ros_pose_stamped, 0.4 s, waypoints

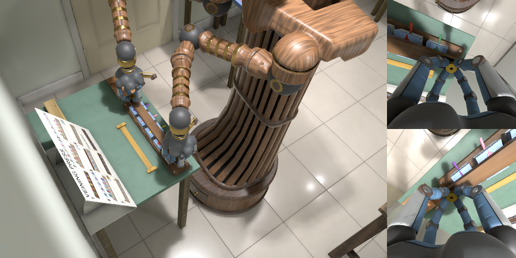R 515 -225 85, 0 0 -100, 98 22 0, 22, tips 0 -21 179, 21 0 179, -1 21 179, -21 -1 179. L 473 170 84, 0 1 -100, -95 31 0, 21, tips 0 20 178, 21 0 178, 0 -20 178, -20 0 178. Camera 831 803 1383, -31 -47 -83, -88 48 6
right_pose: {position: {x: 0.5153, y: -0.2249, z: 0.0846}, orientation: {x: -0.625, y: -0.781, z: 0.001, w: 0.001}}
right_gripper: {position: 0.0224}
right_thumb: {thumb_x: 0.0000, thumb_y: -0.0207, thumb_z: 0.1787}
right_index: {index_x: 0.0210, index_y: 0.0001, index_z: 0.1785}
right_middle: {middle_x: -0.0007, middle_y: 0.0212, middle_z: 0.1792}
right_ring: {ring_x: -0.0211, ring_y: -0.0010, ring_z: 0.1787}
left_pose: {position: {x: 0.4732, y: 0.1697, z: 0.0843}, orientation: {x: -0.588, y: 0.809, z: 0.003, w: 0.001}}
left_gripper: {position: 0.0210}
left_thumb: {thumb_x: 0.0000, thumb_y: 0.0203, thumb_z: 0.1778}
left_index: {index_x: 0.0207, index_y: -0.0002, index_z: 0.1780}
left_middle: {middle_x: 0.0003, middle_y: -0.0204, middle_z: 0.1785}
left_ring: {ring_x: -0.0201, ring_y: 0.0002, ring_z: 0.1785}

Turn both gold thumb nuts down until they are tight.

right_pose: {position: {x: 0.5150, y: -0.2245, z: 0.0845}, orientation: {x: -0.869, y: -0.494, z: -0.003, w: 0.002}}
right_gripper: {position: 0.0077}
right_thumb: {thumb_x: 0.0000, thumb_y: -0.0056, thumb_z: 0.1702}
right_index: {index_x: 0.0000, index_y: -0.0019, index_z: 0.1665}
right_middle: {middle_x: 0.0005, middle_y: -0.0018, middle_z: 0.1661}
right_ring: {ring_x: 0.0008, ring_y: 0.0014, ring_z: 0.1658}
left_pose: {position: {x: 0.4735, y: 0.1693, z: 0.0854}, orientation: {x: -0.227, y: 0.974, z: 0.004, w: -0.001}}
left_gripper: {position: 0.0065}
left_thumb: {thumb_x: 0.0000, thumb_y: 0.0072, thumb_z: 0.1705}
left_index: {index_x: 0.0005, index_y: 0.0022, index_z: 0.1661}
left_middle: {middle_x: 0.0026, middle_y: 0.0016, middle_z: 0.1655}
left_ring: {ring_x: 0.0009, ring_y: -0.0032, ring_z: 0.1655}
